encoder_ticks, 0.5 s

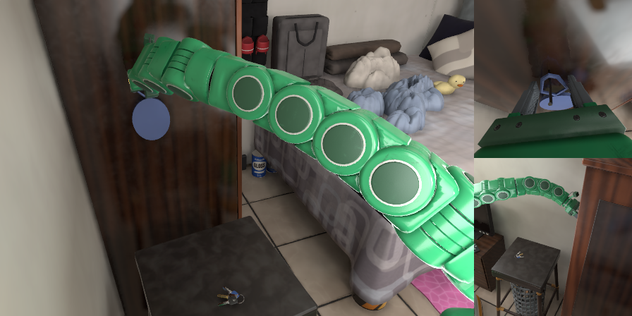R joints -23 19 17 6 -62 16 -128, 978 -236 1176, 63 -62 -47, -70 -71 0, 58. Camera 361 502 1509, 36 -77 -52, -91 -41 -1
1792,2263,2243,2114,1340,2230,588,58

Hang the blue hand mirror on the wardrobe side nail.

1790,2262,2244,2115,1337,2230,590,77
